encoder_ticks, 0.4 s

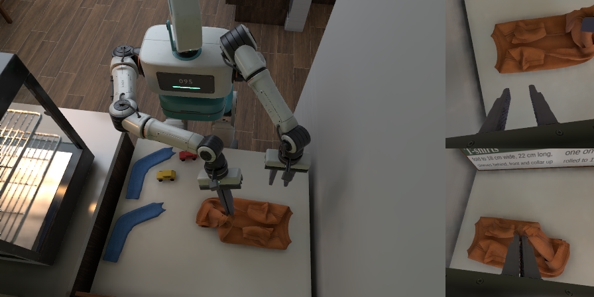R joints 101 -12 -89 59 -97 72 -102, 556 188 878, 39 27 -88, -2 -96 -29, 3. L joints 149 -14 145 100 33 62 137, 447 349 896, 5 0 -100, -2 -100 0, 40. Torso joints 195. Base. Camera 865 174 1829, -50 -2 -87, -7 100 1
3202,1913,1036,2724,942,2871,891,3,3748,1887,3702,3189,2425,2750,3605,40,195,0,0,2048

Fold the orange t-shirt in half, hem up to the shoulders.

3202,1920,1035,2732,941,2873,898,2,3749,1890,3697,3192,2424,2748,3598,40,195,0,0,2055
